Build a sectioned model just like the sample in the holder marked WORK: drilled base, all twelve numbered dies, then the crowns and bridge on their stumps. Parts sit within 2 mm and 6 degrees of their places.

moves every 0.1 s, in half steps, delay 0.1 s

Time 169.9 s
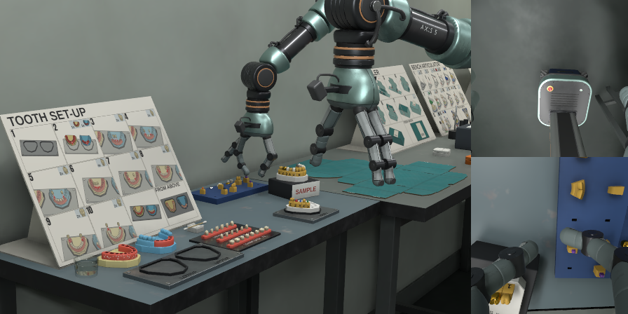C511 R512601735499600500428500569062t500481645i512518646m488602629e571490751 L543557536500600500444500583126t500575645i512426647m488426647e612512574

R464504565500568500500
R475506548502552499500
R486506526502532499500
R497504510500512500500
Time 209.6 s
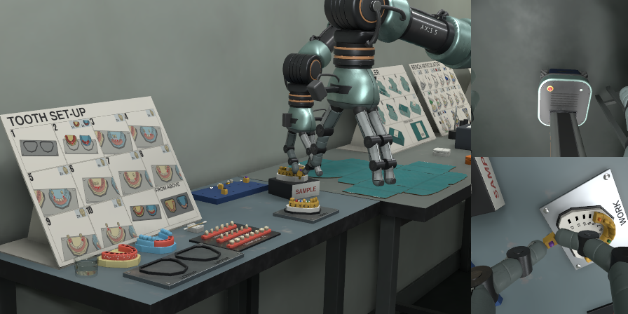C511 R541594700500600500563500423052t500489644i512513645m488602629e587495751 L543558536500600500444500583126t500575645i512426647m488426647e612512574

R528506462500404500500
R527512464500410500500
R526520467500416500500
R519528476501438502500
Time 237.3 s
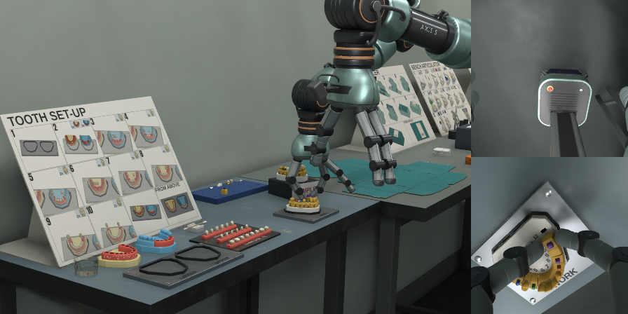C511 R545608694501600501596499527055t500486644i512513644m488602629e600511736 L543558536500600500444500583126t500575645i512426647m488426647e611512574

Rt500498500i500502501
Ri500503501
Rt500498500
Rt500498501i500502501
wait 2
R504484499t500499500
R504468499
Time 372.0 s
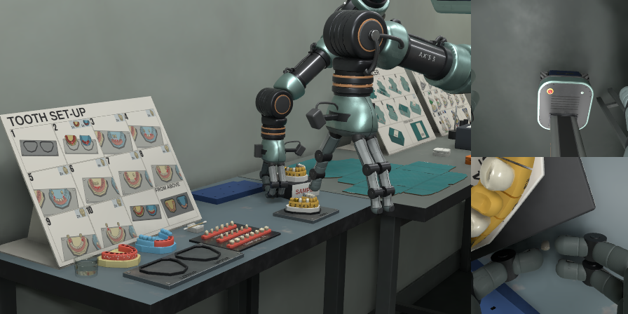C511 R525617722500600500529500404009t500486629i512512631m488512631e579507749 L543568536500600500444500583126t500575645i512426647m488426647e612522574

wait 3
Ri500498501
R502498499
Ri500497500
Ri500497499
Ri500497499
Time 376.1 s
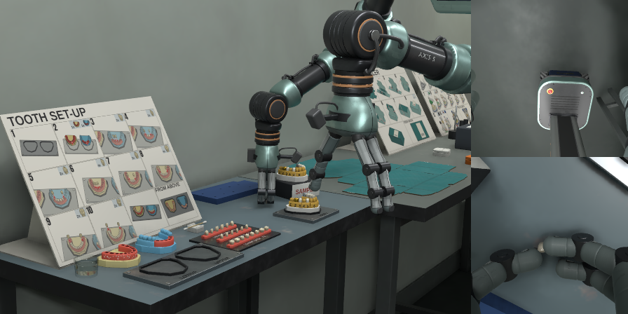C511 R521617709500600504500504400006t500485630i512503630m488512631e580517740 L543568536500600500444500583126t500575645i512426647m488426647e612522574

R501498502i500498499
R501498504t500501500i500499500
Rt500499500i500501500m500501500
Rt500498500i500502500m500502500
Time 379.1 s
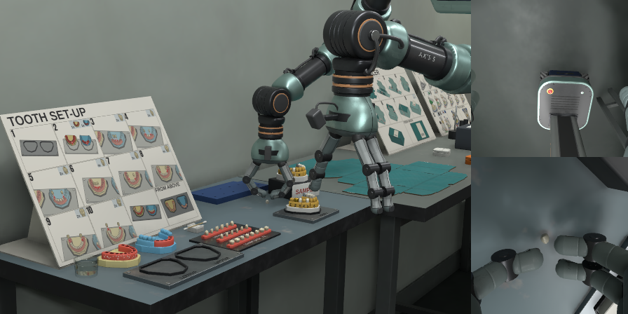C511 R522614709500600500599500486009t500486630i512512630m488512631e580513744 L543568536500600500444500583126t500575645i512426647m488426647e612522574

R503508501500496500500
R503510501
R502508499
R502506499
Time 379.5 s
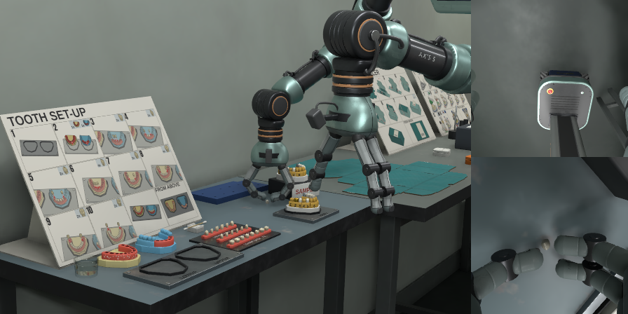C511 R522616710500600500599500489009t500486630i512512630m488512631e580514743 L543568536500600500444500583126t500575645i512426647m488426647e612522574

hold
R503500501
hold
hold
hold
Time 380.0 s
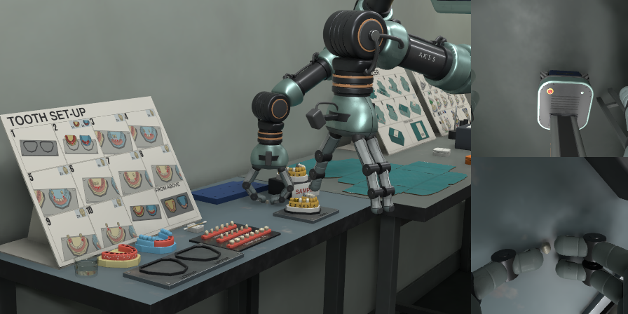C511 R522617710500600500599500489008t500486630i512511631m488512631e581515742 L543568536500600500444500583126t500575645i512426647m488426647e612522574

Ri500498501
hold
Ri500498501
Ri500497500
Ri500497500
Ri500497499
Ri500496499
hold
Ri500496499
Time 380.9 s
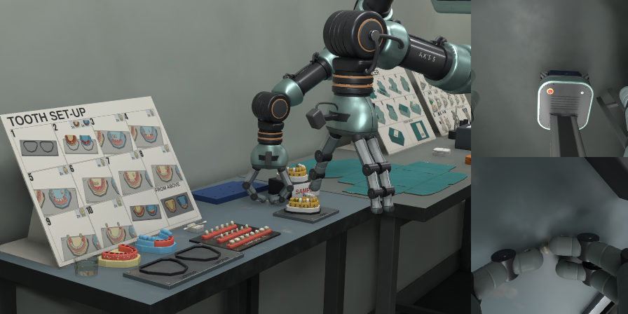C511 R522617710500600500599500489006t500486630i512506630m488512631e581515742 L543568536500600500444500583126t500575645i512426647m488426647e612522574

Ri500496499
hold
Ri500496498
R504496499i500497498
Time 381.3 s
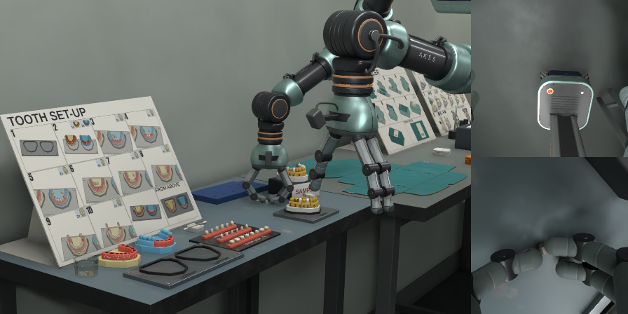C511 R522617710500600500599500489006t500485630i512504630m488512631e581515742 L543568536500600500444500583126t500575645i512426647m488426647e612522574

R504484499
R502468499t500502499
R501448502i500498499
R502436499
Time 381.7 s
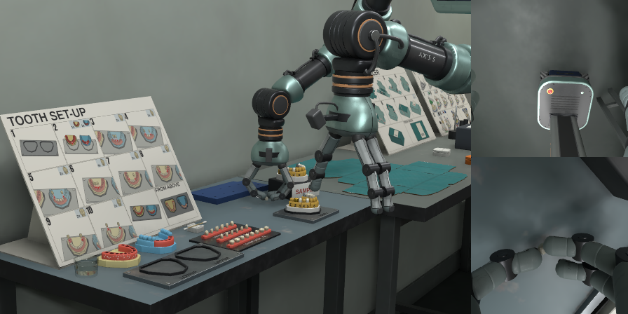C511 R522613710500600500599500489006t500485630i512503630m488512631e579509746 L543568536500600500444500583126t500575645i512426647m488426647e612522574

R509446495
R517466487500498500500
R537474473500494500500
R555478458500492500500
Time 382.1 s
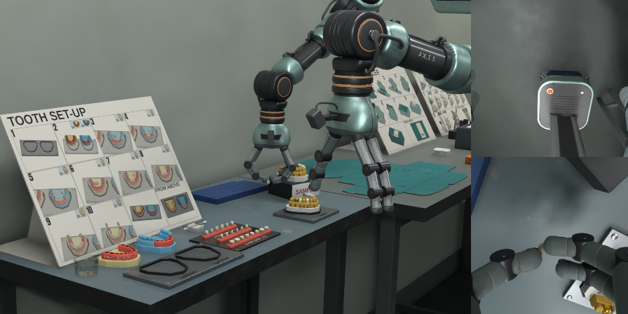C511 R524603708500600500600500490006t500485630i512504630m488512631e576501752 L543568536500600500444500583126t500575645i512426647m488426647e612522574

R565486450500492500500
R566492449502490499500
R568498449502490499500
R566502449500490500500
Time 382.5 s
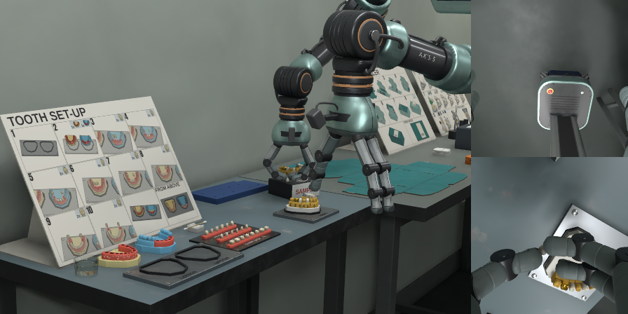C511 R538601698500600501600500497005t500485630i512503630m488512631e587507749 L543568536500600500444500583126t500575645i512426647m488426647e612522574

R559510452500492500500
R548516463502494499500
R529518476500496500500
R515518490
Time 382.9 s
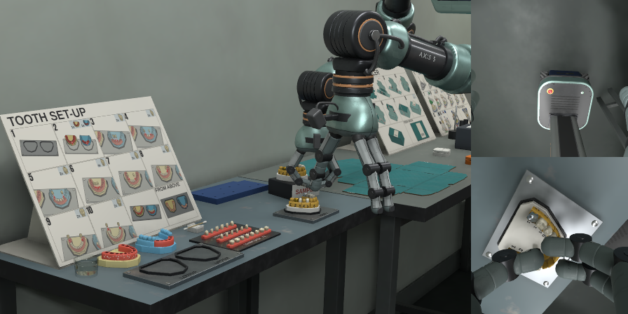C511 R549603689500600501600500503003t500487629i512502629m488512631e601517741 L543568536500600500444500583126t500575645i512426647m488426647e611522574

R506512498
hold
hold
hold
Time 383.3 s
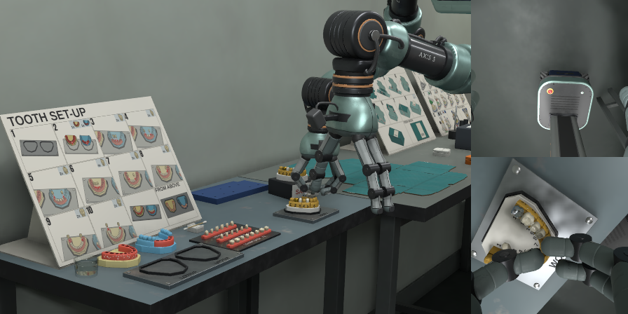C511 R549606688500600501600500503003t500487629i512502629m488512631e602518739 L543568536500600500444500583126t500575645i512426647m488426647e611522574

hold
hold
R502490499
R502480499
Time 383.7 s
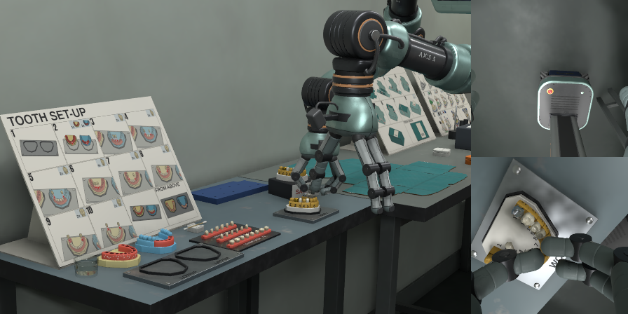C511 R550606688500600501600500503003t500487629i512502629m488512631e602518740 L543568536500600500444500583126t500575645i512426647m488426647e611522574

R502472499
R504466500
R503466501
R502474499
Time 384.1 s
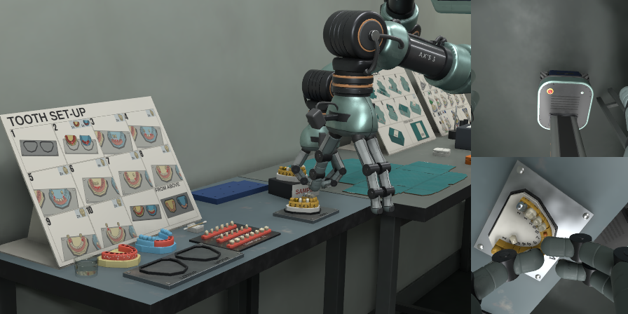C511 R550600688500600501600500503003t500487629i512502629m488512631e599514744 L543568536500600500444500583126t500575645i512426647m488426647e611522574

R502484499
hold
hold
hold
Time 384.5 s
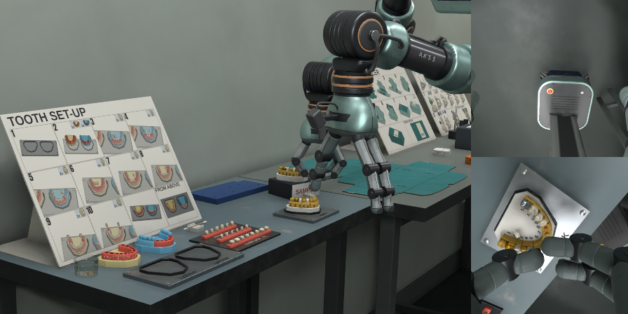C511 R549597688500600501600500503003t500487629i512502629m488512630e598513745 L543568536500600500444500583126t500575645i512426647m488426647e611522574

hold
hold
R503500501
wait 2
R502498499
hold
Rt500498500i500511501m500502500
Rt500489502i500516501m500510500
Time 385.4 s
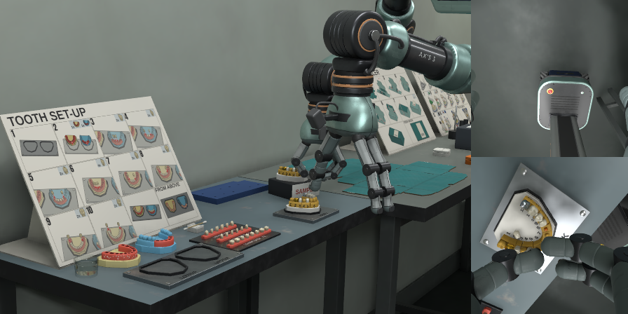C511 R549597688500600501600500503003t500487629i512502629m488512631e598513745 L543568536500600500444500583126t500575645i512426647m488426647e611522574

Rt500483501i500525501m500514500
Rt500482505i500529510m500523509
Rt500479513i500529516m500526516
Rt500476513i500528513m500527513
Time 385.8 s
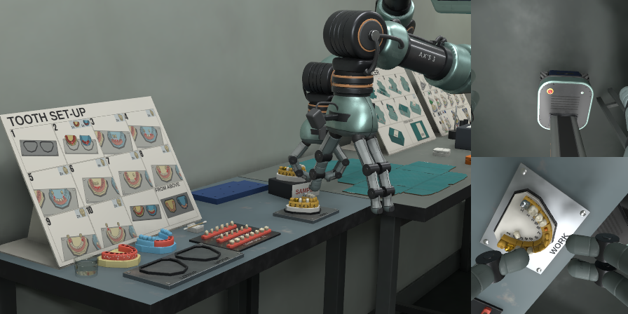C511 R549597688500600501600500503045t500469633i512531636m488531636e598513745 L543568536500600500444500583126t500575645i512426647m488426647e611522574

Rt500470509i500528507m500528507
Rt500472504i500528502m500528502
Rt500480502i500516501m500517501
Rt500490500
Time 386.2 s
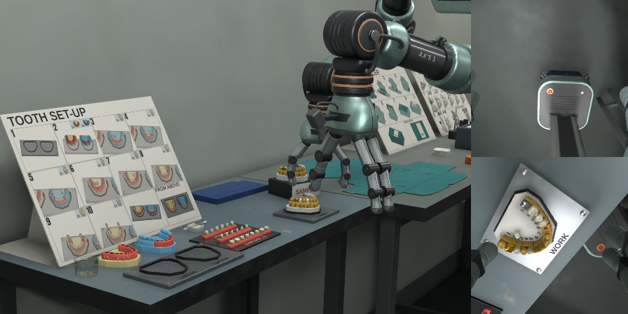C511 R549597688500600501600500503117t500434646i512568647m488568647e598513745 L543568536500600500444500583126t500575645i512426647m488426647e611522574

Ri500504500m500504500
R500496500500504500500t500496499
R498496501502510499500
R494494500502530499500t500498499
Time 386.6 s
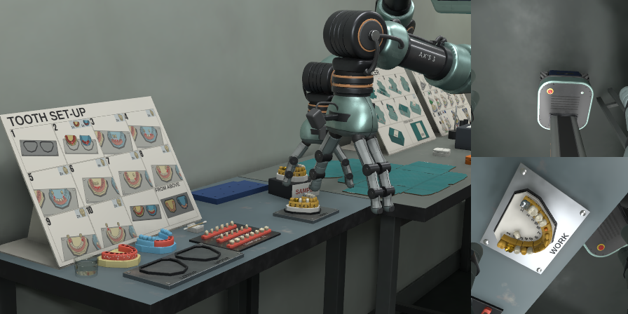C511 R549597688500600501600500501126t500426646i512574647m488574647e597513745 L543568536500600500444500583126t500575645i512426647m488426647e611522574

R487494500499552498500
R481494501497572497500
R475494501496584495500
R475494501496592495500
